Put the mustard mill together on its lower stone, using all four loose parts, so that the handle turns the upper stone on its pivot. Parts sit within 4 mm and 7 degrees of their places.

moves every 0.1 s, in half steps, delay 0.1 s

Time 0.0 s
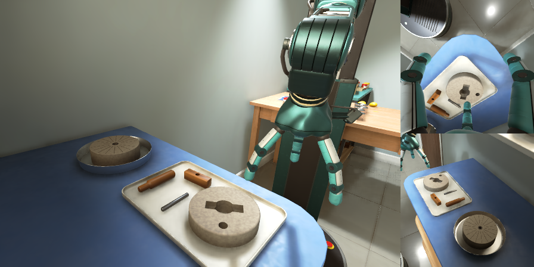C520 R546552346500600500455500411148t500416653i573542653m427542653e570469382

hold
R493500504500496500500t500506500i495497500m505497500
R482500512500488500500t500512500i490494500m510494500
R465502522500478500500t500511500i490494500m510494500
R453502531500470500500t500509500i491495500m509495500
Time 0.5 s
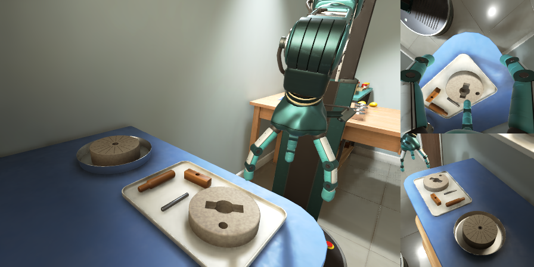C520 R543552347500600500460500408134t500425653i565538653m435538653e569469382

R441500536500464500500t500506500i491495500m509495500
R438502540500460500500t500505500i491495500m509495500
R436502541500460500500t500505500i491495500m509495500
R438502542500460500500t500507500i491495500m509495500
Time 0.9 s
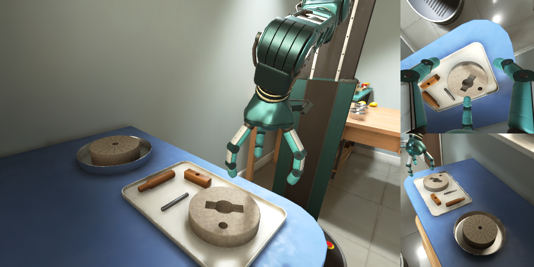C520 R531552355501600500486500401112t500433653i555532653m445532653e566470386

R438500542499460502500t500508500i491495500m509495500
R438500540499460502500t500508500i490494500m510494500
R440500540499460502500t500508500i490494500m510494500
R439498542500460500500t500508500i490494500m510494500
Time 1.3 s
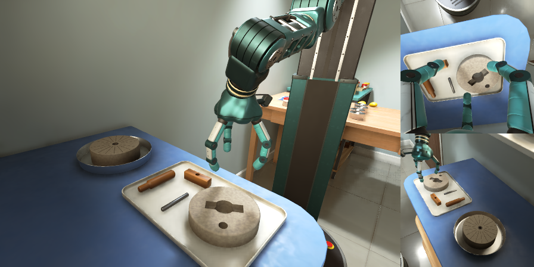C520 R518552363501600499514499401089t500442653i544525653m456525653e563474392

R439498542502460501500t500508500i490494500m510494500
R439498542501460502500t500509500i489494500m511494500
R441498543499460502500t500512500i489494500m511494500
R441496545499460502500t500512500i489493500m511493500
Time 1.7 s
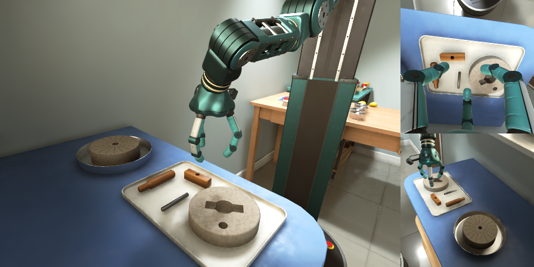C520 R505552372501600500542500409064t500453653i532518653m468518653e560476398

R443494545499460502500t500513500i490494500m510494500
R445494544499460502500t500513499i494497499m506497499
R456496536499466502500t500513499i496498499m504498499
R466496528501476502500t500504499i494496498m506496498
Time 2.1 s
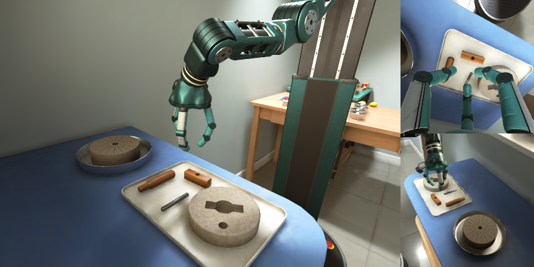C520 R493551380501600500566499425037t500469653i521512653m479512653e557480405

R479498515499486502500t500510496i484491493m516491493
Rt500503500i501500500m499500500
R500500500t500506499i495497498m505497498
Rt500511496i491495494m509495494
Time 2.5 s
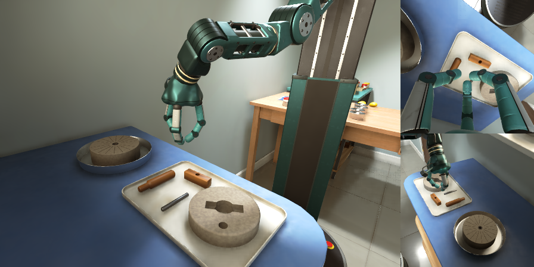C520 R490550383500600500573500431019t500478651i514508650m486508650e556481408

Rt500499501i506503502m494503502
R502500499
B500500499
hold
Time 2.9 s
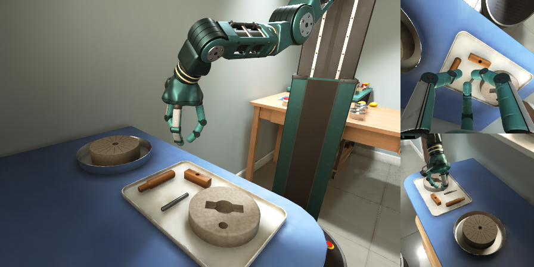C520 R490550383500600500572500431025t500478651i517510651m483510651e556481408

R501500498 B500500497
R501500496500498500500 B500500496
R501500496 B500500495
R503500495 B500500495
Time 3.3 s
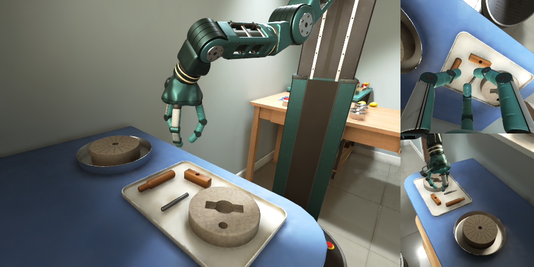C520 R489550384500600500572500431030t500477652i520512652m480512652e556481408

R506500493500498500500 B500500494
R506500491 B500500493
R507500489 B500500492
R507500489500498500500 B500500491
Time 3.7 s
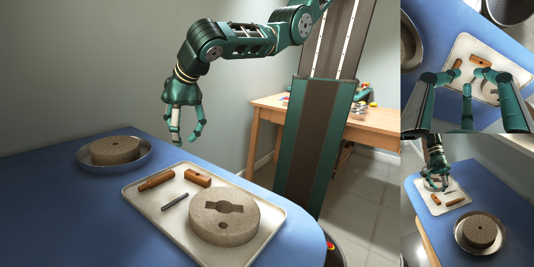C520 R489550384500600500572500431030t500477652i520512652m480512652e556481408

R507500487500496500500 B500500490
R508500486 B500500490
R511500482500496500500 B500500489
R511500480500496500500 B500500488
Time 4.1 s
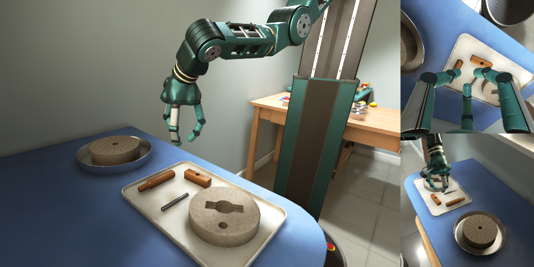C520 R489550385500600500571500430030t500477652i520512652m480512652e556481409

R511500482500496500500 B500500487
R511498480500496500500 B500500487
R514500479500494500500 B500500486
R514500477500494500500 B500500486
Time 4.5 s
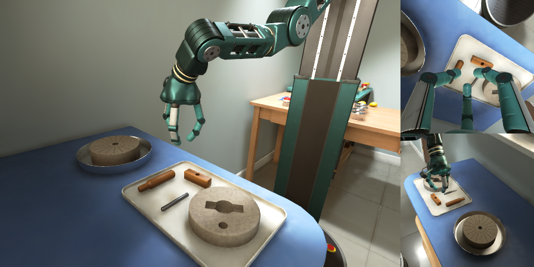C520 R488550386500600500571500430030t500477652i520512652m480512652e555482410

R513500474500494500500 B500500485
R513500472500494500500 B500500484
R515500473500494500500 B500500483
R515500473500494500500 B500500482
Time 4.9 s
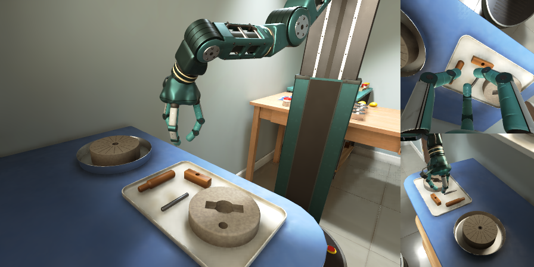C520 R488550386500600500571500430030t500477652i520512652m480512652e555482410

R518500472500494500500 B500500482
R518500470500494500500 B500500481
R519500468500492500500 B500500481
R519500466500492500500 B500500480
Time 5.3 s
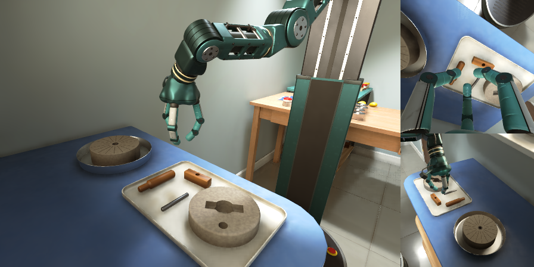C520 R488550387500600500570500429030t500477652i520512652m480512652e555482411

R519500466501492498500 B500500479
R519500466501492498500 B500500479
R520498464498492499500 B500500479
R522500462498492499500 B500500478
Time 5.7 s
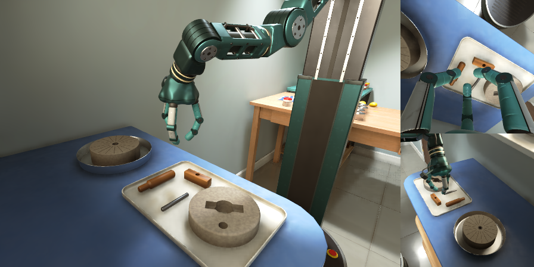C520 R487550387500600500570500429030t500477652i520512652m480512652e554482411

R522500462500492500500 B500500477
R523500460500492500500 B500500477
R523500458500490500500 B500500477
R523500458500490500500 B500500476
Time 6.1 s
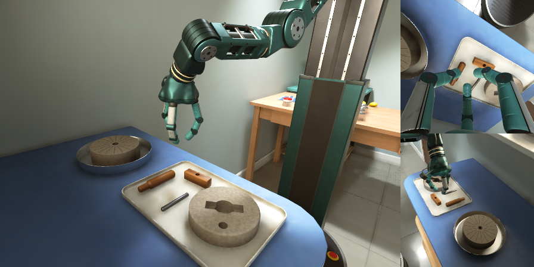C520 R487550388500600500570500428030t500477652i520512652m480512652e553483412

R523500458500490500500 B500500475
R523500458500492500500 B500500475
R525500459500492500500 B500500475
R526500455500490500500 B500500475
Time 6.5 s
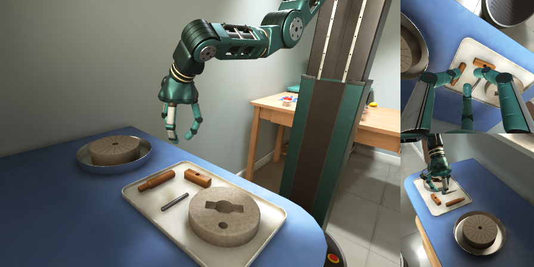C520 R487550388500600500570500428030t500477652i520512652m480512652e553483413

R526500455500490500500 B500500475
R526500455500490500500 B500500474
R526500455498490499500 B500500474
R526500455498490499500 B500500474
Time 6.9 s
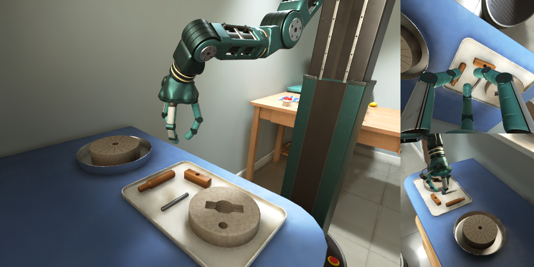C520 R487550389500600500570501428030t500477652i520512652m480512652e552483414

R524500455500490500500 B500500474
R525500453500488500500 B500500473
R525500453500488500500 B500500473
R527500453500490500500 B500500473
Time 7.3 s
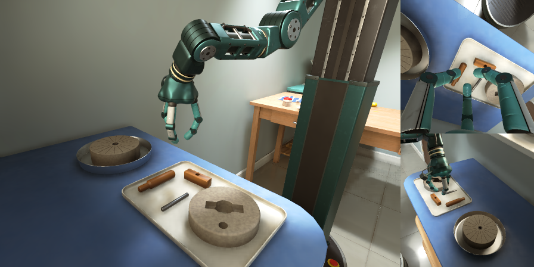C520 R487550389500600500570500428030t500477652i520512652m480512652e552483414

R527500451500490500500 B500500474
R529500452500490500500 B500500473
R527500451500490500500 B500500473
R527500453498490499500 B500500473
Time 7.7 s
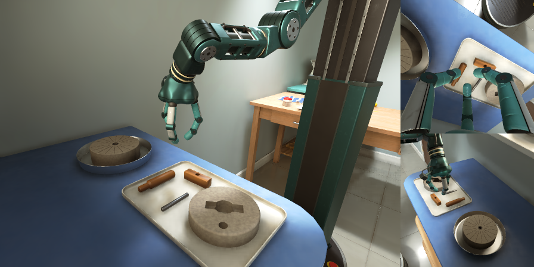C520 R487550389499600500569501428030t500477652i520512652m480512652e551483415

R527498453498488499500 B500500474
R527500451501488498500 B500500473
R527500451501490498500 B500500473
R527500451500490500500 B500500473
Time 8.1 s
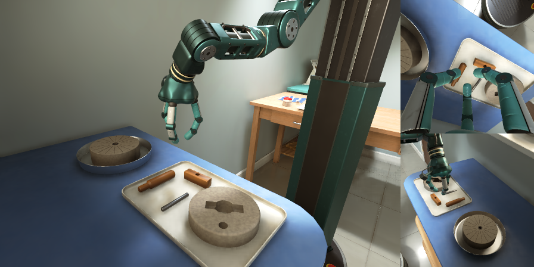C520 R487550389500600500570500428030t500477652i520512652m480512652e551483416

R527500453500490500500 B500500474
R527500453500488500500 B500500474
R525498453498488499500 B500500474
R527500453498490499500 B500500475
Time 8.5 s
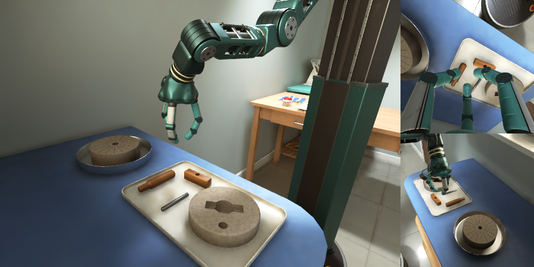C520 R487550389500600500570500428030t500477652i520512652m480512652e550482416

R527500453500490500500 B500500475
R527500453500490500500 B500500475
R524498455500490500500 B500500475
R524500457500490500500 B500500476
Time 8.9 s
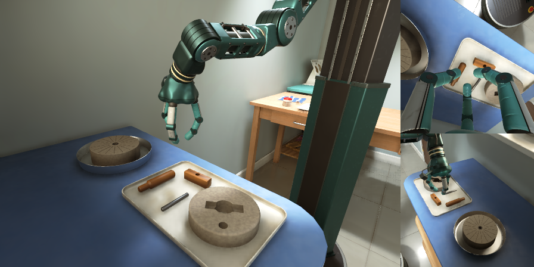C520 R487550388500600500570500428030t500477652i520512652m480512652e550482417

R524500457500490500500 B500500476
R526500457500490500500 B500500476
R524500457500490500500 B500500477
R524500457498490499500 B500500478
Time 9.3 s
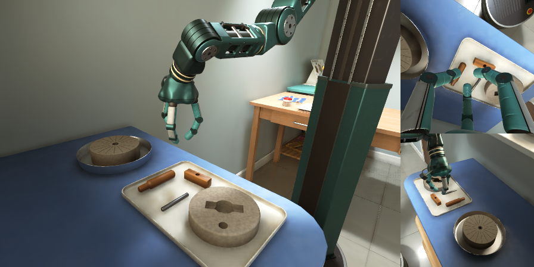C520 R487550388500600501570500429030t500477652i520512652m480512652e549481417

R523500458498492499500 B500500478
R523500460500492500500 B500500478
R523500460500492500500 B500500478
R523500460500490500500 B500500479
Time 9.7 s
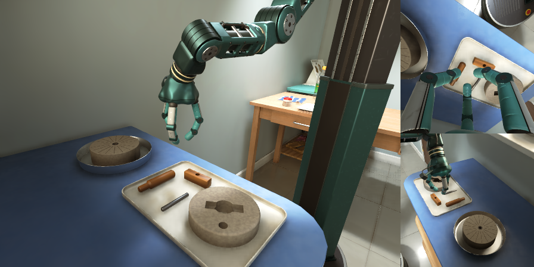C520 R487550388500600500570500429030t500477652i520512652m480512652e549480417

R522500462500492500500 B500500480
R522498462500492500500 B500500481
R520500464500492500500 B500500481
R520500464500492500500 B500500482
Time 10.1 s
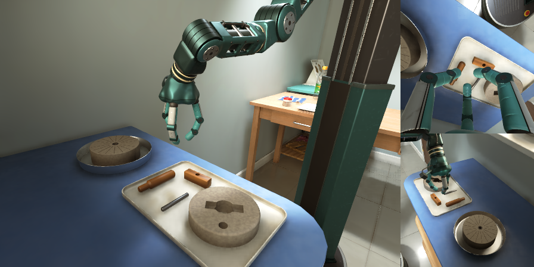C520 R488550387500600500570500429030t500477652i520512652m480512652e549479417

R519500468500492500500 B500500483
R519500468498492499500 B500500483
R518500470498492499500 B500500483
R518500470500494500500 B500500484
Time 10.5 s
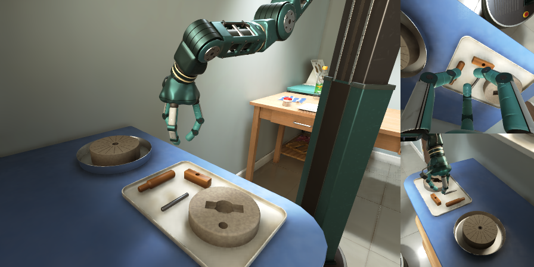C520 R488550387500600500571500429030t500477652i520512652m480512652e549478417

R516498471500494500500 B500500486
R516500471500494500500 B500500486
R515500473500494500500 B500500487
R515500475500494500500 B500500487
